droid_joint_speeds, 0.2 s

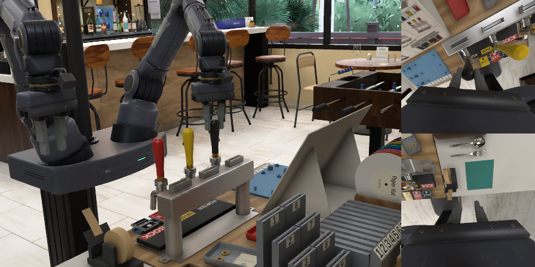R joints 1 15 -22 86 -14 73 -19, 430 -412 311, 0 0 -100, 0 -100 0, 30. L joints -14 35 14 89 -28 69 8, 476 69 260, 0 0 -100, -52 -86 0, 28. Torso joints 573. Base. Camera 1292 -952 579, -63 74 -25, 77 64 -4

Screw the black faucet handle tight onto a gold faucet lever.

[0.00, 0.00, 0.00, 0.00, 0.00, 0.00, 0.00, 0.73, 0.28, 0.06, 0.43, 0.00, -0.24, 0.10, -2.04, 0.99, 0.000, 0.000, 0.000, 0.00]
